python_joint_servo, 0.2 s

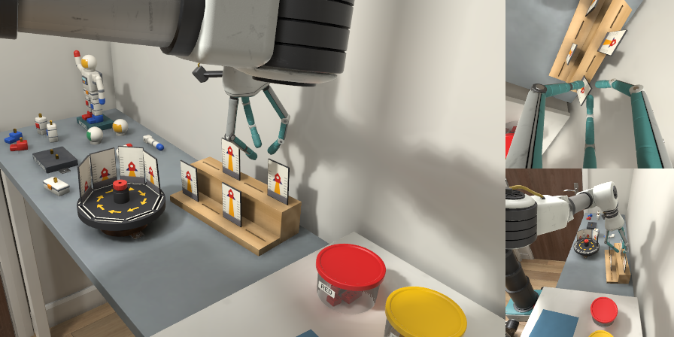R joints 81 29 -97 97 62 -72 75, 682 -57 184, 33 3 -94, 94 -3 33, 25, tips 0 -19 199, 16 10 199, -16 10 199. Torso joints 475. Base. Camera 28 -644 583, 65 61 -45, 69 -72 4
arm.servo_j([1.415, 0.505, -1.687, 1.693, 1.083, -1.258, 1.310])
arm.gripper.move(0.025)
arm.move_thumb(0.000, -0.019, 0.199)
arm.move_index(0.016, 0.010, 0.199)
arm.move_middle(-0.016, 0.010, 0.199)
torso.move(0.475)
base.move(0.000, 0.000, 0.000)

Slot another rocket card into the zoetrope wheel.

arm.servo_j([1.426, 0.516, -1.700, 1.629, 1.109, -1.252, 1.229])
arm.gripper.move(0.026)
arm.move_thumb(0.000, -0.020, 0.199)
